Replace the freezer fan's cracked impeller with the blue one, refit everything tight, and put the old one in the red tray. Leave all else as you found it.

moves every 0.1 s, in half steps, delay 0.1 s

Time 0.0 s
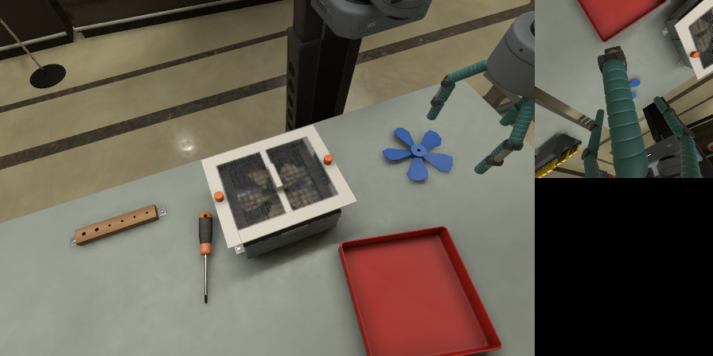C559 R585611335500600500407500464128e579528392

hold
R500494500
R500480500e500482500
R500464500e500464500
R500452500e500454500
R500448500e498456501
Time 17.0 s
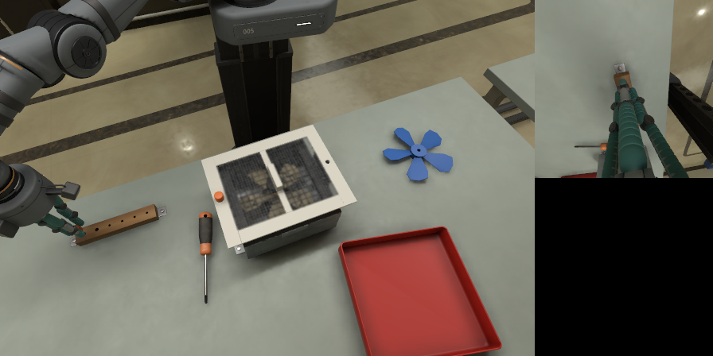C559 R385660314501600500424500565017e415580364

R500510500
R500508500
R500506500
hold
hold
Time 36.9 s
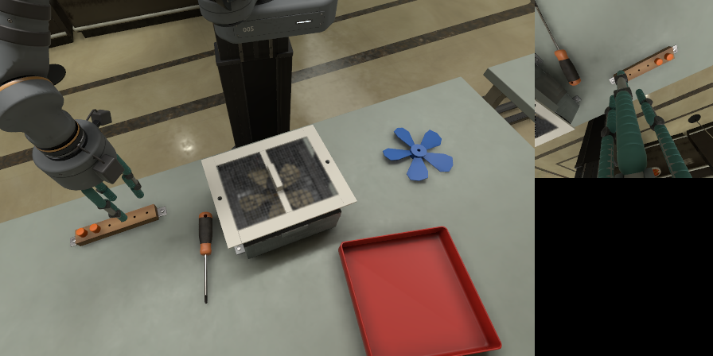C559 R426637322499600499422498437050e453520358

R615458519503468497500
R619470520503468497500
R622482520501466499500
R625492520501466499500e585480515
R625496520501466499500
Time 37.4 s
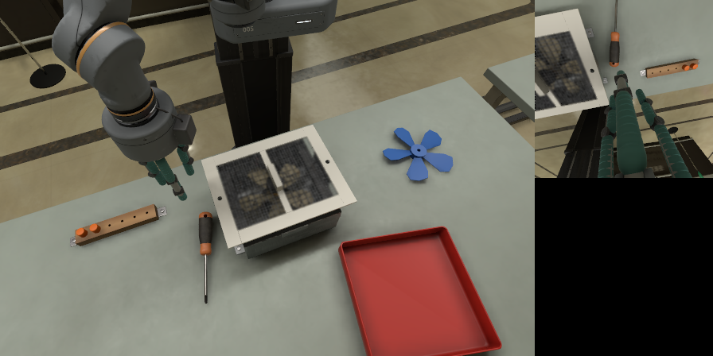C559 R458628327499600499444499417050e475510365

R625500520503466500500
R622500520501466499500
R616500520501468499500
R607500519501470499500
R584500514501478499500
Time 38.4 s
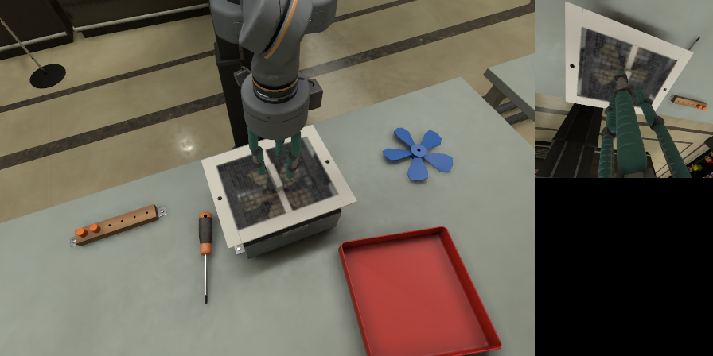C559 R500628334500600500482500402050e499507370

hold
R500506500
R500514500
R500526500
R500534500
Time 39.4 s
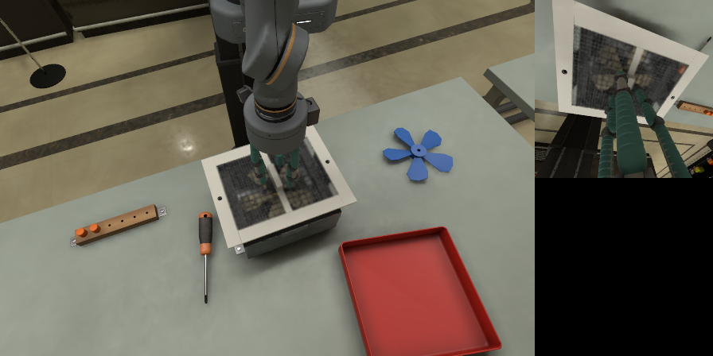C559 R500639334500600500482500402050e500512361

hold
hold
R500500500500500500462
hold
hold
hold
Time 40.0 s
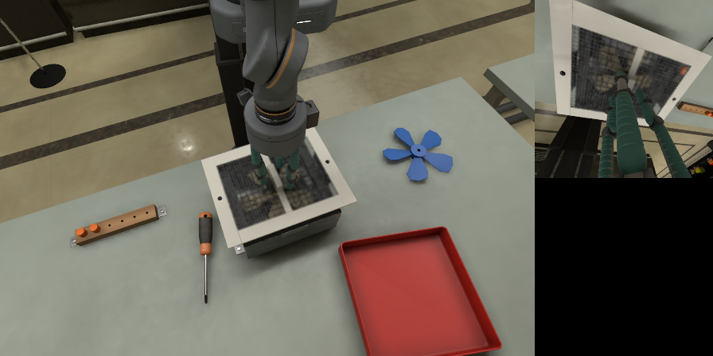C559 R500639334500600500482500402041e500513360

hold
hold
hold
hold
hold
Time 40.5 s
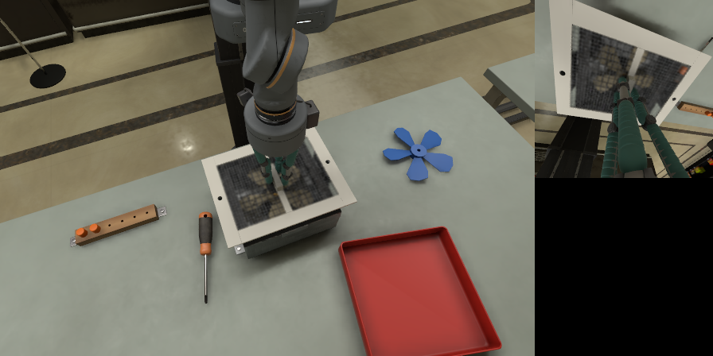C559 R500639334500600500482500402023e500513360

hold
hold
hold
R500490500
R503480503
R516468507500506500500
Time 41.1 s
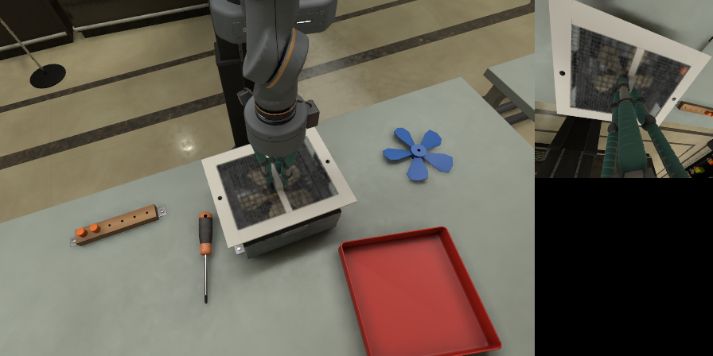C559 R500638334500600500482500402022e500511362

R534460516500512500500
R561466528501520501500
R586478540501526501500
R602490547500532500500
R609496548500534500500
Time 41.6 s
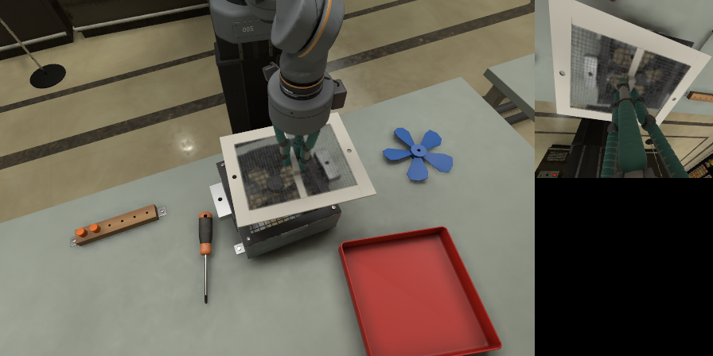C559 R515630341499600500465500406022e512507374

R609500551501534499500
R609500548500534497500
R607500550500536497500
R607500550501536499500
R610500550501536499500
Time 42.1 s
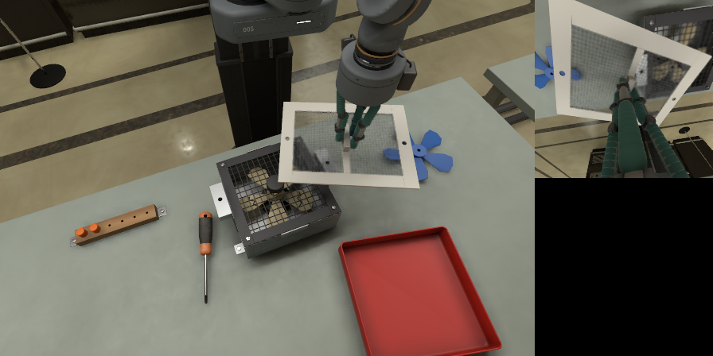C559 R545630354500600500437500423022e532507384

R609500548500536500500
R607500550499534499500
R607502550500534497500
R607508550500534497500
R607516550501534499500
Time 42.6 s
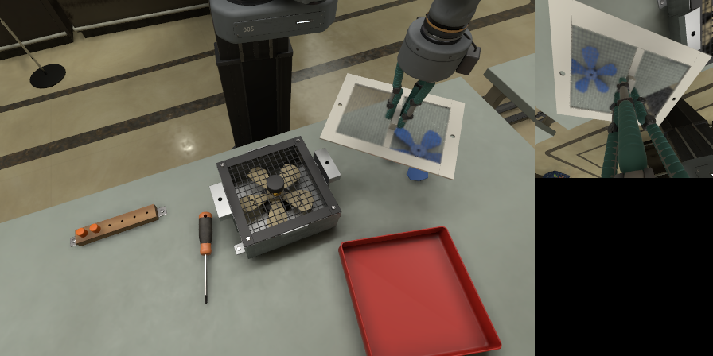C559 R574631367499600500415499447022e551511394

R606526549501534499500
R604532547500534497500
R603536546499534499500
R602538547499532499500
R602540547500532497500
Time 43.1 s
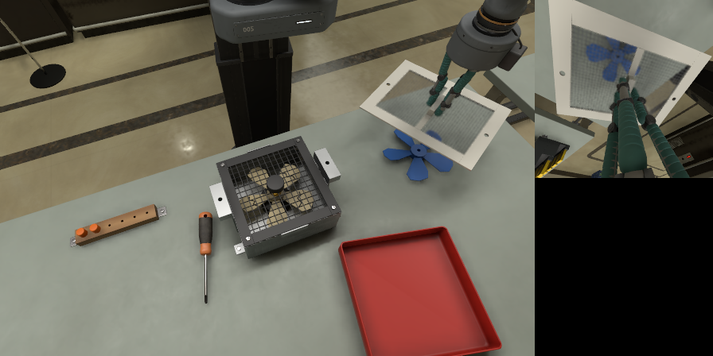C559 R602639380498600501403499476022e572523401

R603540546498534496500
R601538544498534496500
R601540544500532497500
R593546542500528497500
R580554535500526497500
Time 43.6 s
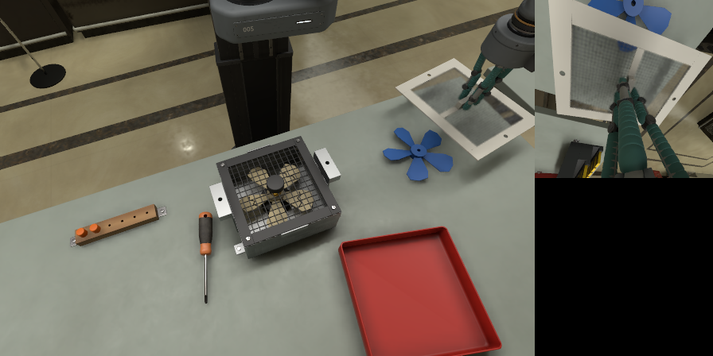C559 R629650393499600501400499507022e589541409

R554560521500518497500
R531560511500510497500
R514550503
R504538498
R500524497
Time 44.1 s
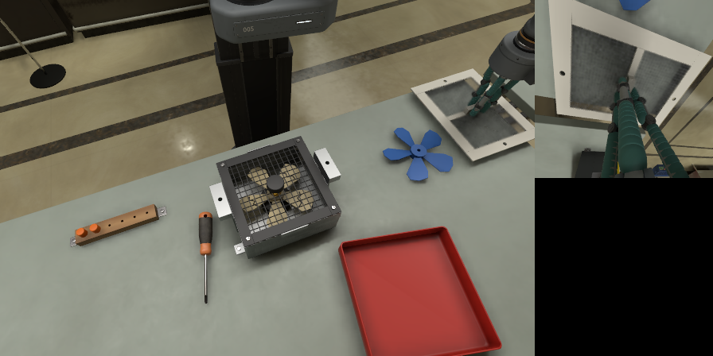C559 R639665398500600501402499518022e595556412

R498514496
hold
hold
R500500500
hold
R500502500500500500528
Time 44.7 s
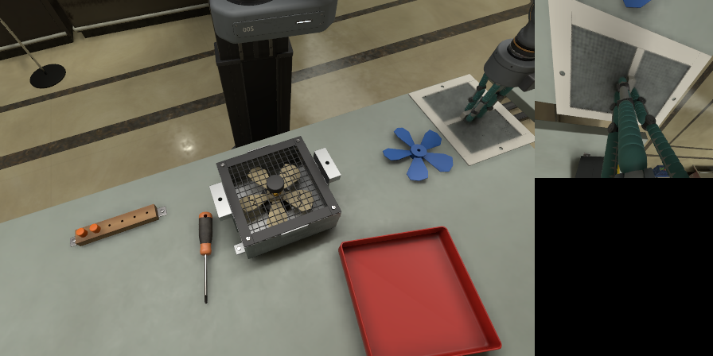C559 R639668397500600500402500518022e595558411

hold
hold
hold
hold
hold
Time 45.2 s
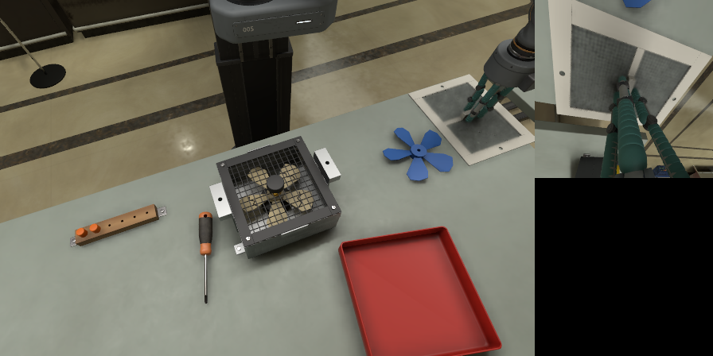C559 R639668397500600500402500518034e595558411

hold
hold
hold
hold
R500484500500500500516
R499468499
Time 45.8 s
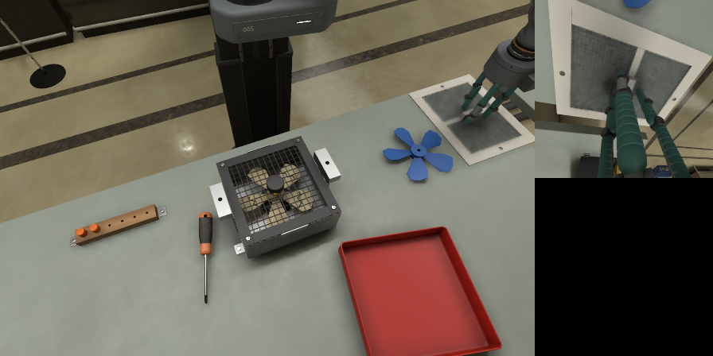C559 R639668397500600500402500518050e595557411

R487446493500496500500
R469432487500494500500
R440432473500488500500
R413446461501482501500
R397460451501478501500e444426472
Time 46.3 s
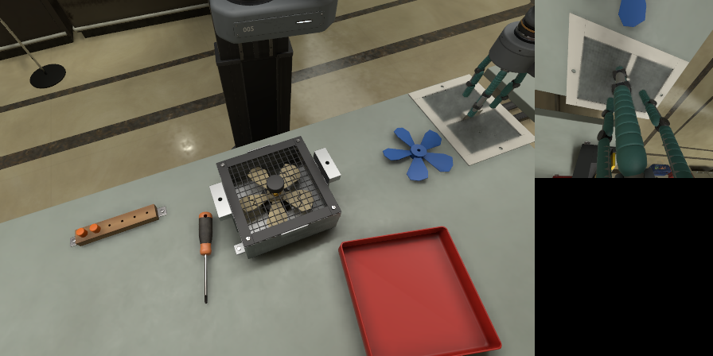C559 R630653393501600500401501511066e586538408

R390468447500476503500e440434470
R387470453500476503500
R387472450500476503500
R386472446500476503500
R384472447500476503500
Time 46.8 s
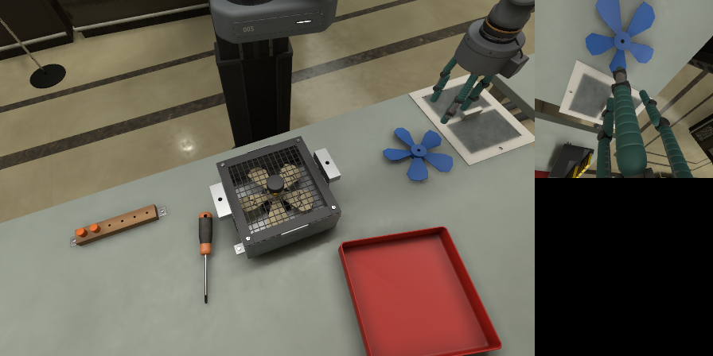C559 R601644380501600500401501490066e569521399

R387472450500476503500
R387472450500476503500
R387472447501476501500
R387472447501476501500
R387476447500476503500
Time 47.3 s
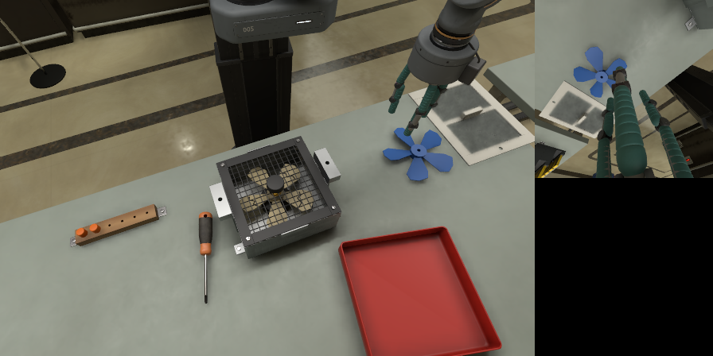C559 R571636367501600500405501467066e547511390

R386480449500476503500
R386486449500476503500
R384492447500476503500
R386498446500476503500
R386500446500476503500
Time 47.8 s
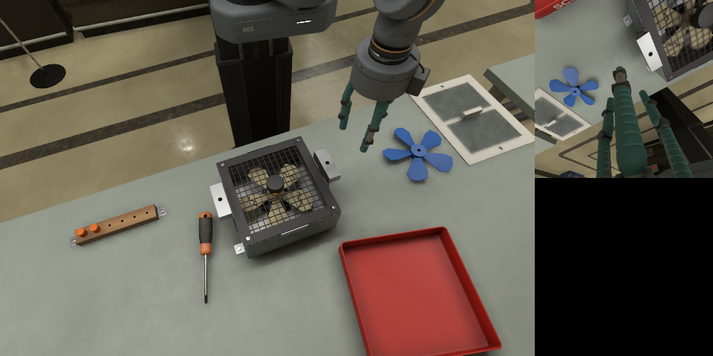C559 R540632353501600500415501447066e526507380

R384500447500476503500
R383500449500476500500
R384500447500476500500
R384500447499474501500
R387500447500474503500
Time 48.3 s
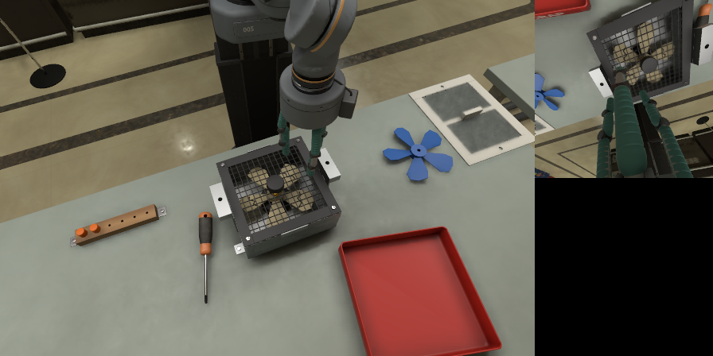C559 R509632339501600501429501429066e504508369

R387500447500476503500
R386500449499476501500
R386500449499476501500
R386502449499476501500
R388506449499476501500
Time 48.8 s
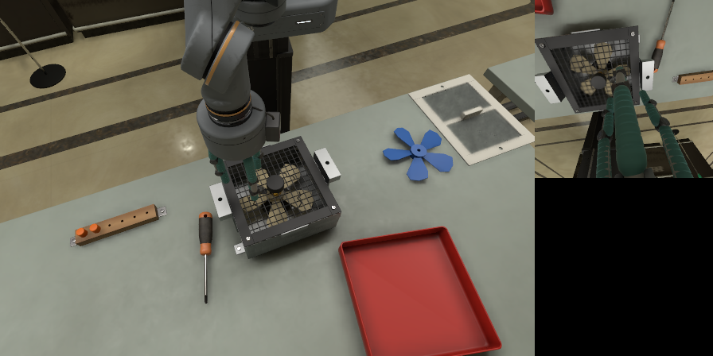C559 R478632325500600501447501415066e483512360

R404522455499478501500
R424538466499484501500
R456544480499490501500
R480538489
R496522496
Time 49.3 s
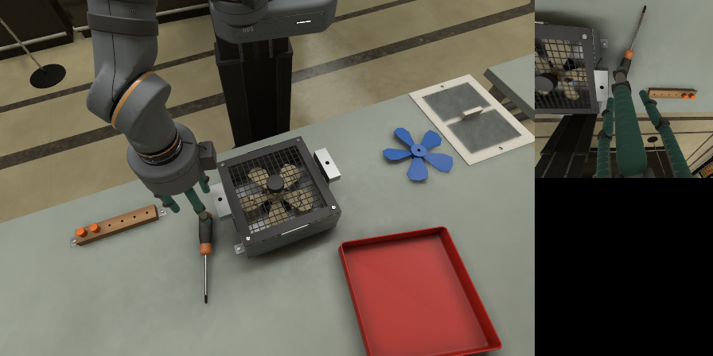C559 R458640316500600501461501408066e470521351

hold
hold
hold
hold
R501518501
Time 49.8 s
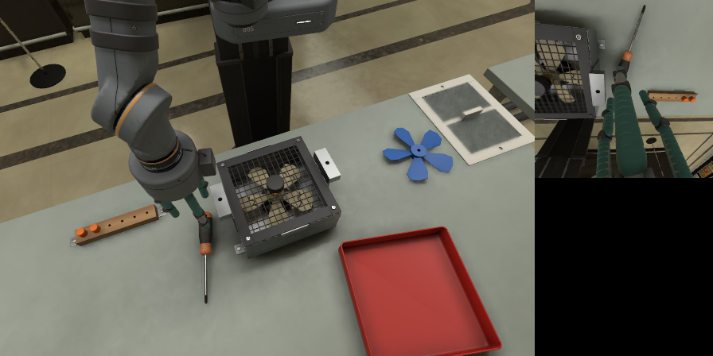C559 R458642316500600500461500408066e470522351

R504536501499502499500
R507560501499506499500
R506574500500506500500
R504576501500504500500
R507568501
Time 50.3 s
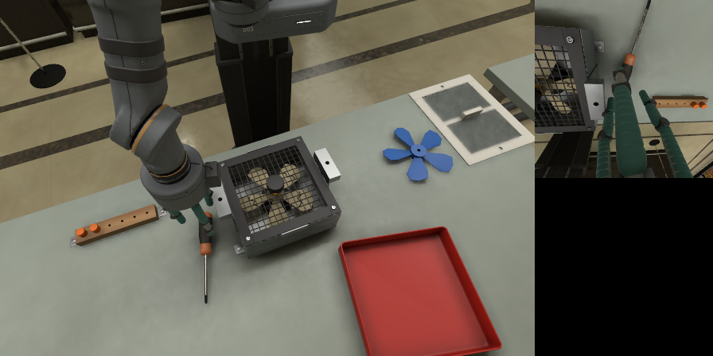C559 R458655316500600500458500409065e467531343

R507560501
R507552501499502501500
R503500500500500500500
hold
hold
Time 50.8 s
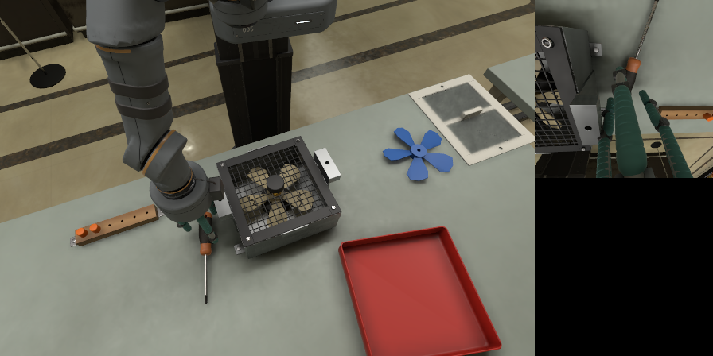C559 R458663316502600501458502409066e466536340

hold
hold
R501500501
R499498501500502497500
R499498501501502490500
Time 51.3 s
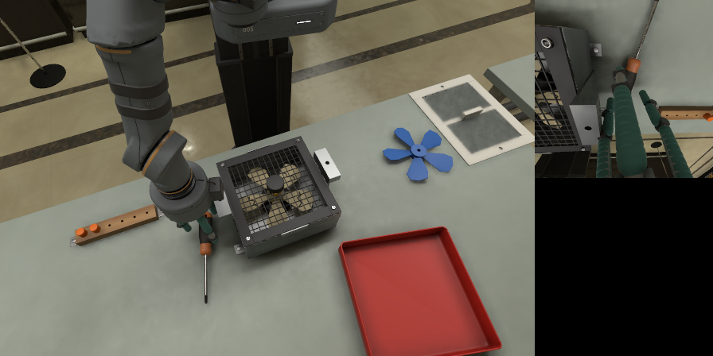C559 R458663316503600501458502409066e465536341

R496500502498502484500
R496506502500500483500
R497512500500500486500
R499518499
R499520499499500504500
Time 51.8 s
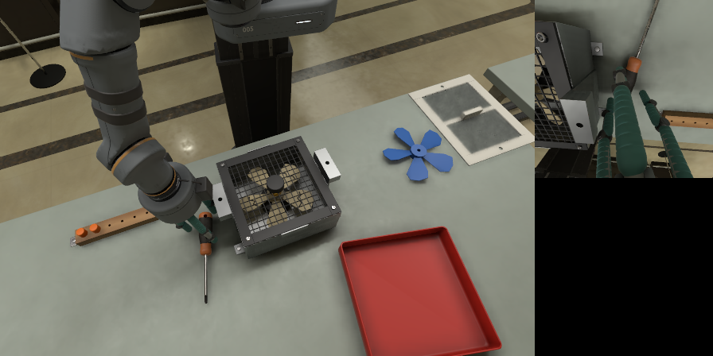C559 R458665317514599501458507410066e458540341

R493518499497500511500
R492514500499500516500
R487510499499500518500
R487508499499502516500
R491506497499502510500
